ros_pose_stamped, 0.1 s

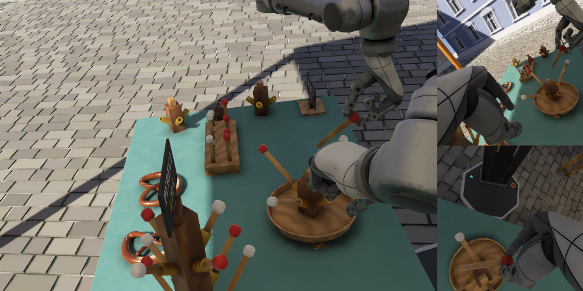R 408 -57 280, 53 -26 -80, -67 45 -59, 6, tips 16 35 134, 17 65 136, 7 49 67, -11 47 60. L 579 207 322, -8 -28 -96, -27 93 -25, 12, tips 15 -31 134, 16 -71 136, 7 -47 80, -11 -44 71. Base. Camera 835 669 772, -15 -83 -54, -96 25 -13
right_pose: {position: {x: 0.4085, y: -0.0575, z: 0.2800}, orientation: {x: -0.457, y: 0.833, z: -0.255, w: 0.181}}
right_gripper: {position: 0.0062}
right_thumb: {thumb_x: 0.0160, thumb_y: 0.0345, thumb_z: 0.1338}
right_index: {index_x: 0.0167, index_y: 0.0648, index_z: 0.1357}
right_middle: {middle_x: 0.0072, middle_y: 0.0489, middle_z: 0.0675}
right_ring: {ring_x: -0.0106, ring_y: 0.0469, ring_z: 0.0603}
left_pose: {position: {x: 0.5788, y: 0.2071, z: 0.3216}, orientation: {x: 0.129, y: -0.980, z: 0.137, w: 0.058}}
left_gripper: {position: 0.0118}
left_thumb: {thumb_x: 0.0153, thumb_y: -0.0308, thumb_z: 0.1342}
left_index: {index_x: 0.0163, index_y: -0.0707, index_z: 0.1358}
left_middle: {middle_x: 0.0072, middle_y: -0.0469, middle_z: 0.0797}
left_ring: {ring_x: -0.0109, ring_y: -0.0438, ring_z: 0.0709}
base: {forward: 0.0000, left: 0.0000, turn_left: 0.000}

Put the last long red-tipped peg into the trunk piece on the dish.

right_pose: {position: {x: 0.4033, y: -0.0046, z: 0.2596}, orientation: {x: -0.484, y: 0.812, z: -0.277, w: 0.175}}
right_gripper: {position: 0.0000}
right_thumb: {thumb_x: 0.0165, thumb_y: 0.0481, thumb_z: 0.1300}
right_index: {index_x: 0.0190, index_y: 0.0504, index_z: 0.1305}
right_middle: {middle_x: 0.0072, middle_y: 0.0486, middle_z: 0.0681}
right_ring: {ring_x: -0.0106, ring_y: 0.0469, ring_z: 0.0604}
left_pose: {position: {x: 0.5788, y: 0.2072, z: 0.3216}, orientation: {x: 0.129, y: -0.980, z: 0.138, w: 0.058}}
left_gripper: {position: 0.0120}
left_thumb: {thumb_x: 0.0151, thumb_y: -0.0311, thumb_z: 0.1342}
left_index: {index_x: 0.0162, index_y: -0.0704, index_z: 0.1358}
left_middle: {middle_x: 0.0071, middle_y: -0.0470, middle_z: 0.0799}
left_ring: {ring_x: -0.0109, ring_y: -0.0436, ring_z: 0.0707}
base: {forward: 0.0000, left: 0.0001, turn_left: 0.000}
